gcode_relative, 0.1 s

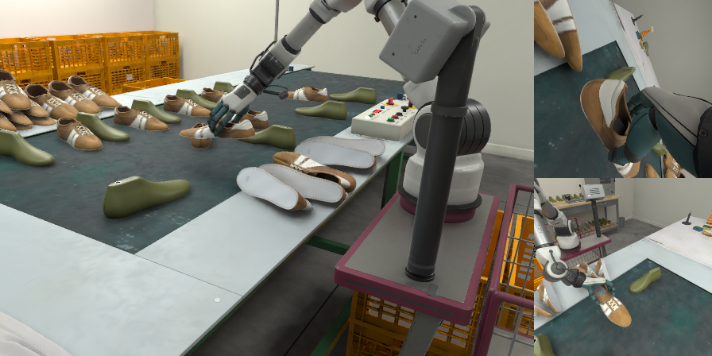R 903 -193 116, 49 3 -87, 1 100 4, 64, tips 15 10 125, 21 90 126, 3 87 125, -12 82 121. Camera 149 905 477, 45 -82 -36, -87 -49 4

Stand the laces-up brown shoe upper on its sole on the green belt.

G91 G1 X14.9 Y11.3 Z-9.4 A0.0 B0.0 C0.0 S49.2
